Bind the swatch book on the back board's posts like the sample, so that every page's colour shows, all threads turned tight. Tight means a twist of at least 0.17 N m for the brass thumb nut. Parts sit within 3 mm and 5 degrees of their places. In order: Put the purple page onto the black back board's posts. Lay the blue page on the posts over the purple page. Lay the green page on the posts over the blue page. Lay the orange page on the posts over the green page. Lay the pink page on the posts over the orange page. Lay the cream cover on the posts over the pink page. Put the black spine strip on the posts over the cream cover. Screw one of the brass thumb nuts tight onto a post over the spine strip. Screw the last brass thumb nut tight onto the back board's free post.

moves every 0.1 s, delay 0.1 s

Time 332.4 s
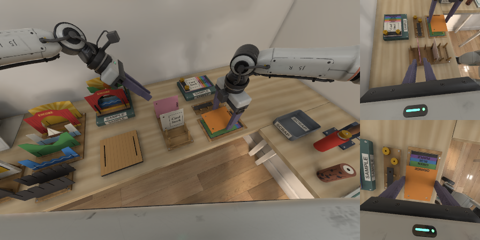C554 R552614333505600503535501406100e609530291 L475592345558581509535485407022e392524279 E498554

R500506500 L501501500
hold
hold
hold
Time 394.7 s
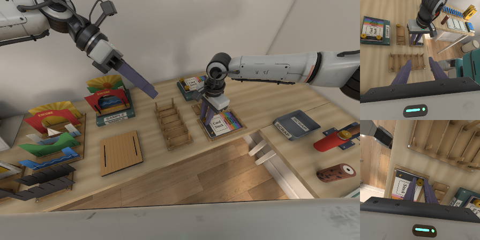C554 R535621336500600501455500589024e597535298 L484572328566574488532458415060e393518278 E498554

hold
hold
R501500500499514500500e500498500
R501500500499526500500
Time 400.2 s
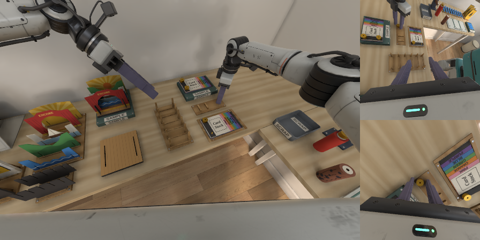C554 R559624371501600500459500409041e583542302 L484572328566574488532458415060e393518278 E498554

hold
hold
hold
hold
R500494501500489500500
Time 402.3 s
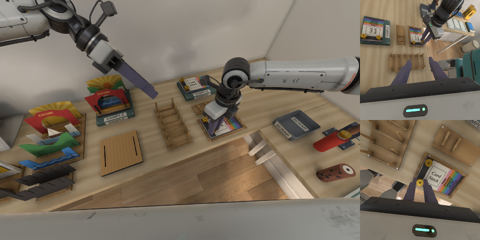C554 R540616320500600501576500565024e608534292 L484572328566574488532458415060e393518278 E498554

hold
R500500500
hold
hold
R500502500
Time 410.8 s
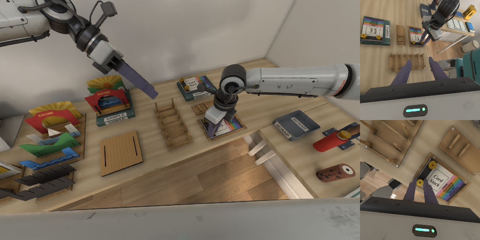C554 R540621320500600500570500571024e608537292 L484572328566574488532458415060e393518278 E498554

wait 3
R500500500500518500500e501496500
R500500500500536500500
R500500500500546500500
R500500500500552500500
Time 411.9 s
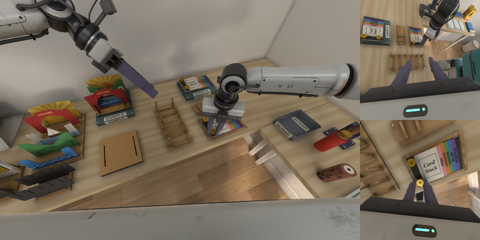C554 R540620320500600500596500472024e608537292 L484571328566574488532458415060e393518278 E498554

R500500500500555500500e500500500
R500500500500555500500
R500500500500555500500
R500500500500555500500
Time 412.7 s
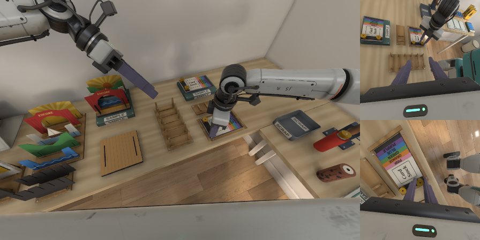C554 R540621320500600500462501407024e608540291 L484572328566574488532458415060e393518278 E498554

R500500500500555500500
R500500500500554500500
R500500500500554500500e501503499
R500500500500555500500
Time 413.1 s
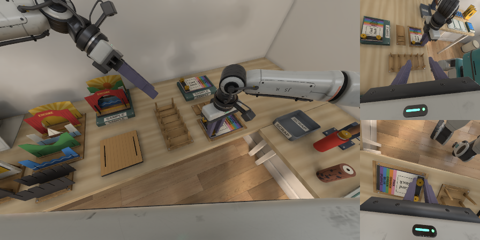C554 R540621320501600500406501466024e608542291 L484572328566574488532458415060e393518278 E498554

R500500500500555500500
R500500500500555501500e501502499
R500500500500555500500
R500500500500554500500
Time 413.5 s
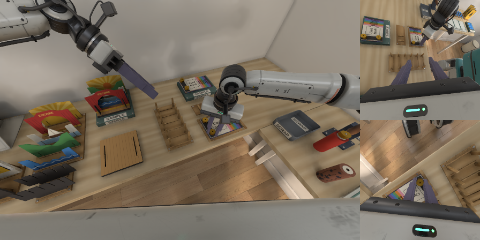C554 R541621320500600500412500547024e609543291 L484572328566574488532458415060e393518278 E498554

R500500500500550500500
R500500500500542500511
R500500500500525500500
hold
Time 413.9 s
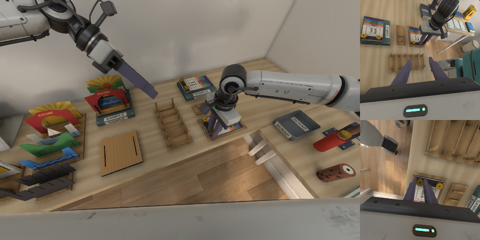C554 R540621320500600500466500594024e609545290 L484572328566574488532458415060e393518278 E498554

hold
hold
hold
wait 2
R500500500500482500500e500495501
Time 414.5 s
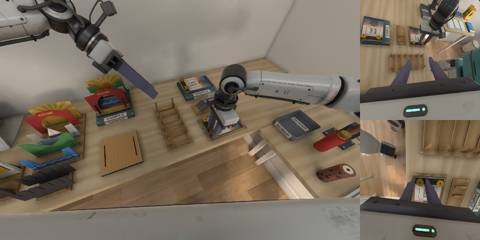C554 R541621320500600500473500596035e609545290 L484572328566574488532458415060e393518278 E498554

R500500500500464500500
R500500500500453500500
R500500500500448500500
R500500500500446500500
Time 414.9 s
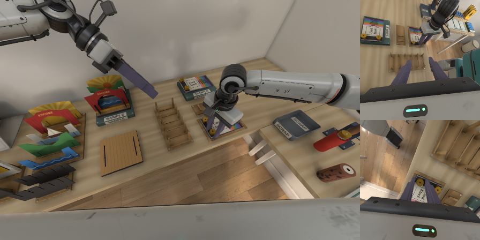C554 R541621320500600500433500575035e609543291 L484572328566574488532458415060e393518278 E498554

R499500500500445500500
R500500500500445500500e500493501
R500500500500445500500
R500500500500445500500
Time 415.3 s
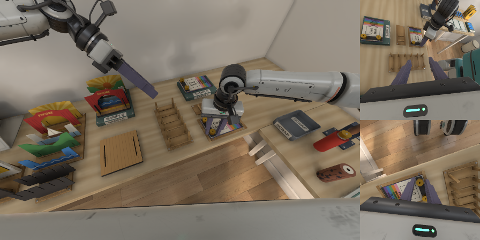C554 R540621320500600500400500501035e608542291 L484572328566574488532458415060e393518278 E498554

R500500500500445501500
R500500500500445501500
R500500500500445500500
R500500500500445500500e499495501
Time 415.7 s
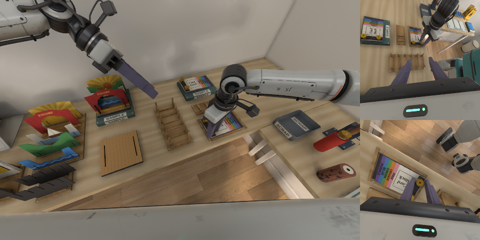C554 R540621320500600500432500426035e609541291 L484572328566574488532458415060e393518278 E498554

R500500500500446500500
R500500500500446500500
R500500500500445500500
R500500500500445500500
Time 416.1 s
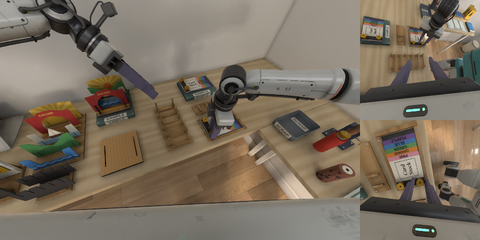C554 R540621320500600500509500400035e608540291 L484572328566574488532458415060e393518278 E498554

R500500500500445500500e500493501
R500500500500445500500
R500500500500445500500
R500500500500445500500
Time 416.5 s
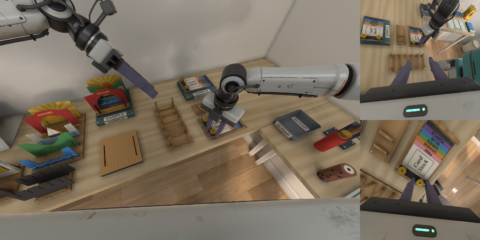C554 R541620320500600500580500440035e608537292 L484571328566574488532458415060e393518278 E498554

R500500500500445500500
R500500500500445500500
R500500500500446500500e499494501
R500500500500451500500
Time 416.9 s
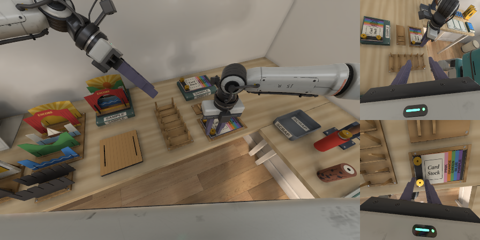C554 R540620320500600500598500519035e608536292 L484571328566574488532458415060e393518278 E498554

R500500500500459500500
R500500500500476500500
R500500500500492500500
hold
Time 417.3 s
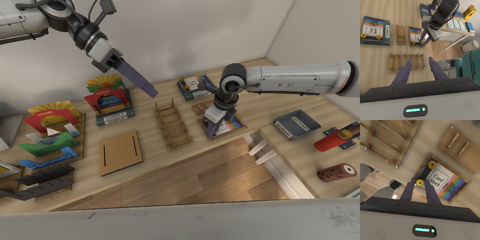C554 R540620320500600500571500571035e608535292 L484571328566574488532458415060e393518278 E498554

R500500500500500500479
hold
hold
hold
hold
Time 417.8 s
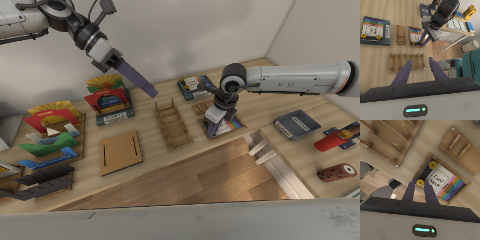C554 R540620320500600500570500571024e608535292 L484571328566574488532458415060e393518278 E498554

hold
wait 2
R500500500500518500500
R500500500500536500500
R500500500500547500500
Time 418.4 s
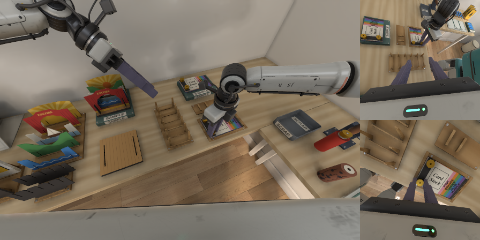C554 R540620320500600500582500557024e608535292 L484571328566574488532458415060e393518278 E498554

R500500500500552500500
R500500500500554500500
R500500500500555500500e500499500
R500500500500555500500
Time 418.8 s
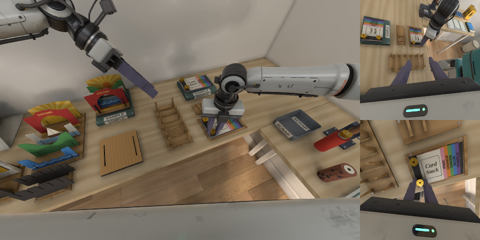C554 R540620320500600500598500482024e608537292 L484571328566574488532458415060e393518278 E498554

R500500500500555500500
R500500500500555500500
R500500500500555500500
R500500500500555500500
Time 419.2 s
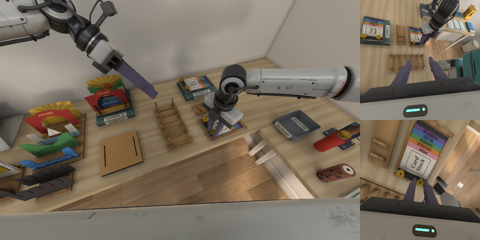C554 R540621320500600500553500415024e608538292 L484572328566574488532458415060e393518278 E498554

R500500500500555500500
R500500500500555500500e500500500
R500500500500555500500
R500500500500555500500
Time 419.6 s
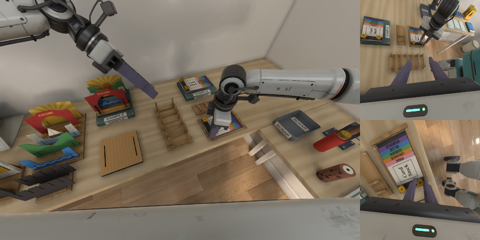C554 R540621320500600500472501404024e608540291 L484572328566574488532458415060e393518278 E498554

R500500500500555501500
R500500500500555501500
R500500500500555500500e500501500
R500500500499555500500
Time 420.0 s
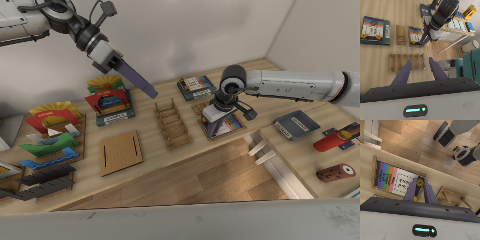C554 R540621320500600501410500456024e609541291 L484572328566574488532458415060e393518278 E498554

R500500500499555500500
R500500500500555500500
R500500500500555500500
R500500500500555500500
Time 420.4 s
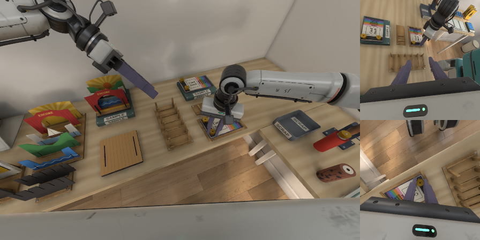C554 R540621320500600500407500538024e609543291 L484572328566574488532458415060e393518278 E498554

R500500500500554500500e500500500
R500500500500549500500
R500500500500541500511
R500500500500524500500
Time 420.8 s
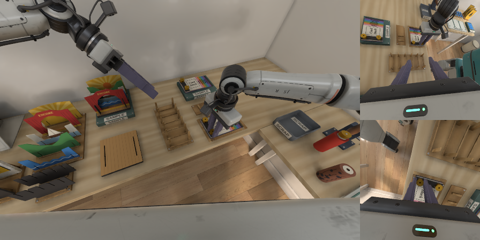C554 R541621320500600500460500592024e609544291 L484572328566574488532458415060e393518278 E498554

R500500500500509500500
hold
hold
hold
R500500500500482500500
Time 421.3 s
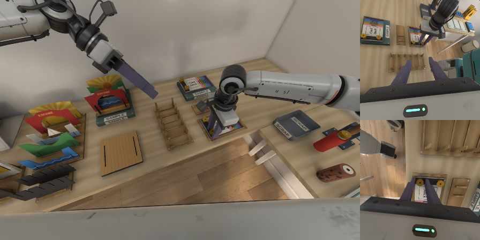C554 R541621320500600500474500597035e609544290 L484572328566574488532458415060e393518278 E498554

R500500500500463500500
R500500500500453500500
R500500500500448500500
R500500500500445500500
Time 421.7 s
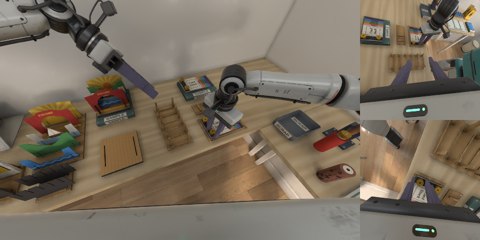C554 R541621320500600500434500575035e609544291 L484572328566574488532458415060e393518278 E498554

R500500500500445500500e500493501
R500500499500445500500
R500500500500445500500
R500500500500445500500
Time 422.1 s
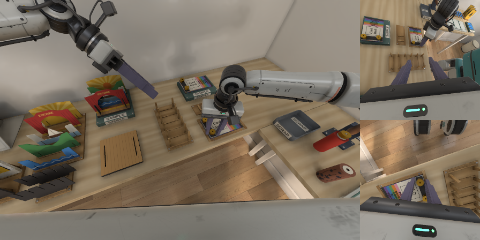C554 R541621320500600500400500501035e608542291 L484572328566574488532458415060e393518278 E498554

R500500500500445500500
R500500500500445500500
R499500500500446500500e500494501
R500500500500446500500
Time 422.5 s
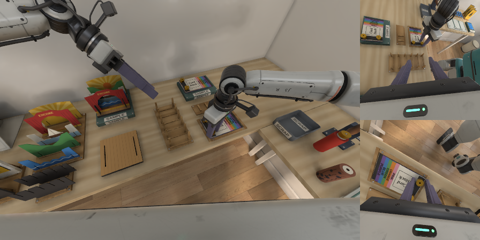C554 R541621320500600500433501426035e608541291 L484572328566574488532458415060e393518278 E498554

R500500500500445500500
R500500500500445500500
R500500500500445500500
R500500500500445500500
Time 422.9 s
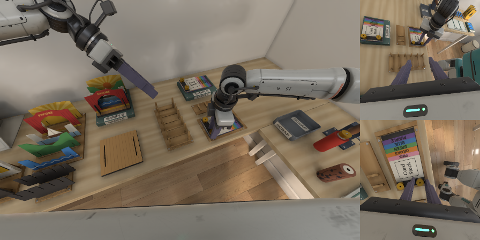C554 R540621320500600501509501400035e608539291 L484572328566574488532458415060e393518278 E498554

R500500500500445500500e499494501
R500500500500445500500
R500499500500445500500
R500500500500445500500
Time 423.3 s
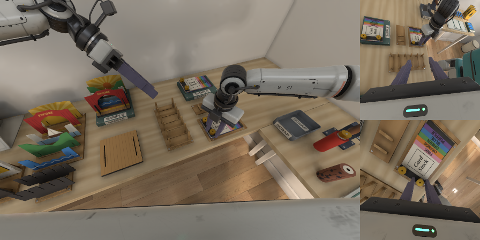C554 R540621320500600501580500440035e608537292 L484572328566574488532458415060e393518278 E498554

R500500500500445500500
R500500500500446499500
R500500500500447499500e499496501
R500500500500450500500
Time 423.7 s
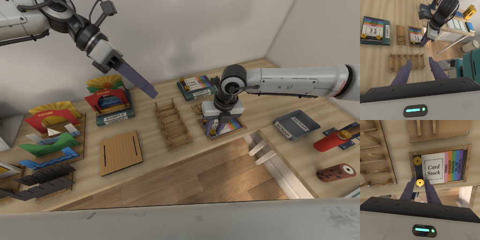C554 R540621320500600500598500519035e608537292 L484572328566574488532458415060e393518278 E498554

R500500500500458500500
R501501500500476500500
R500500500500492500500
hold
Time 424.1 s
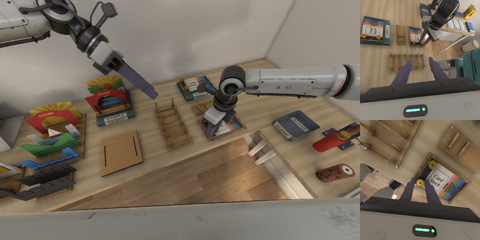C554 R540622320500600500571500571035e608537292 L484573328566574488532458415060e393518278 E498554

R500500500500500500479
hold
hold
hold
hold
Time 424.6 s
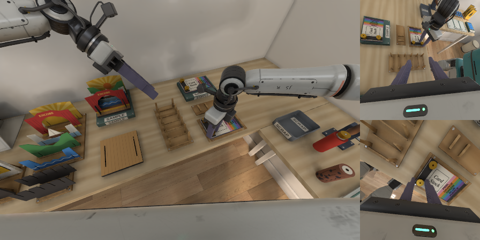C554 R540622320500600500570500572032e608537292 L484573328566574488532458415060e393518278 E498554

hold
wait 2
R500500500500518500500
R500500500500536500500
R500500500500547500500e500500500
